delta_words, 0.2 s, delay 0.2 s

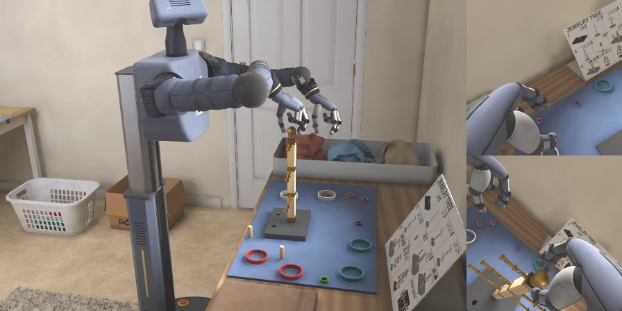R 174 519 1621, 0 100 0, 99 0 -11, 35, tips 15 22 125, 24 72 126, 6 72 126, -10 41 64, -21 39 58. L 311 581 1781, -10 95 -28, -94 0 33, 38, tips 15 -21 125, 24 -73 126, 6 -73 125, -10 -40 66, -22 -39 60. Base. Camera 892, -1 35 94, 100 4 0

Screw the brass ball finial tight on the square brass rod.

R left 1 near 2 ccw 46 open 1t500500500i500501500m500500500r500499502l500500501 L near 1 tipaway 0 open 1t500500500i500499500m500500500r500500500l500500500 B500500500
